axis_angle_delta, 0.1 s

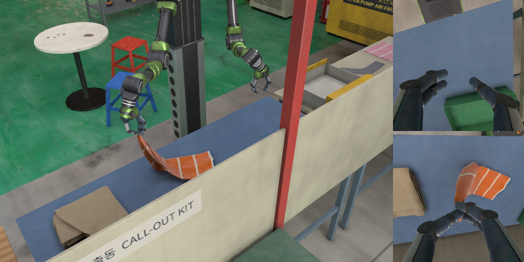R 514 -735 311, 20 14 -97, -6 99 13, 0, tips 0 2 141, 12 3 145, -12 14 145. L 519 74 233, 0 0 -100, 34 94 0, 40, tips 0 29 146, 12 -28 146, -12 -28 147. Base. Camera 1825 -1341 1367, -65 47 -60, 61 79 -4

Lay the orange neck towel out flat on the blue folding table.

right position: -0.3 1.1 0.0; rotation: 0.93 0.34 0.09 0.1; thumb: 0.0 2.3 -1.6; index: 0.0 -2.2 -1.3; middle: 0.0 -1.9 -0.9
left position: 0.0 0.0 0.0; gripper: 4.0; thumb: 0.0 0.0 0.0; index: 0.0 0.0 0.0; middle: 0.0 0.0 0.0
base: 0.2 -0.6 0.0
